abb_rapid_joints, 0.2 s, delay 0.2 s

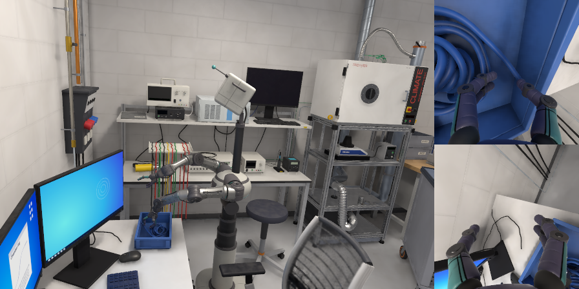R joints 122 -16 30 47 104 50 47, 547 -32 1030, 79 -25 -56, -61 -40 -69, 70, tips 0 -41 96, 8 40 97, -8 40 97. L joints 91 0 41 39 -58 -39 -149, 516 72 797, 40 -8 -91, 91 -6 40, 26, tips 0 18 96, 8 -17 97, -8 -20 96. Torso joints 277. Camera 500 1701 1756, -21 -94 -26, -98 20 8
T_ROB_R: MoveAbsJ [121.6,-16.2,30.1,47.4,103.7,50.3,46.8], vmax, fine, tool0;
T_ROB_R: g_MoveTo 69.7;
T_ROB_R: Set_thumb [0.0,-41.1,96.0];
T_ROB_R: Set_index [7.6,39.7,97.0];
T_ROB_R: Set_middle [-7.6,40.2,97.3];
T_ROB_L: MoveAbsJ [90.9,-0.5,40.7,39.4,-58.5,-39.4,-149.2], vmax, fine, tool0;
T_ROB_L: g_MoveTo 25.9;
T_ROB_L: Set_thumb [0.0,18.3,95.5];
T_ROB_L: Set_index [7.6,-17.4,96.6];
T_ROB_L: Set_middle [-7.6,-20.3,96.3];
Set_torso [276.7];

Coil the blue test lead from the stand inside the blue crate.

T_ROB_R: MoveAbsJ [121.6,-16.2,30.2,47.3,103.8,50.3,46.8], vmax, fine, tool0;
T_ROB_R: g_MoveTo 70.2;
T_ROB_R: Set_thumb [0.0,-41.5,96.5];
T_ROB_R: Set_index [7.6,40.0,97.0];
T_ROB_R: Set_middle [-7.6,39.9,97.5];
T_ROB_L: MoveAbsJ [98.2,3.1,39.6,49.9,-58.5,-38.2,-144.5], vmax, fine, tool0;
T_ROB_L: g_MoveTo 24.7;
T_ROB_L: Set_thumb [0.0,18.0,95.5];
T_ROB_L: Set_index [7.6,-17.2,96.6];
T_ROB_L: Set_middle [-7.6,-17.9,97.0];
